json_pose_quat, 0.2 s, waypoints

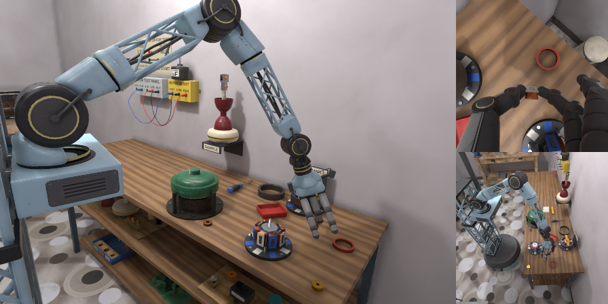R 797 -225 89, 27 -24 -93, -63 -78 2, 20, tips 0 -23 175, 30 95 176, 0 20 178, -30 95 176. Base. Camera 13 -741 583, 57 77 -29, 81 -59 3
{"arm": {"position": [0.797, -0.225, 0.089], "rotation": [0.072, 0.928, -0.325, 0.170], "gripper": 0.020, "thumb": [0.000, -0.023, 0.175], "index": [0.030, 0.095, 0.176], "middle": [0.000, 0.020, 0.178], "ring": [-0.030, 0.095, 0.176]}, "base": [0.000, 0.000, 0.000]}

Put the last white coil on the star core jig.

{"arm": {"position": [0.767, -0.204, 0.087], "rotation": [0.047, 0.960, -0.206, 0.182], "gripper": 0.005, "thumb": [0.000, -0.007, 0.169], "middle": [0.000, -0.003, 0.169]}}
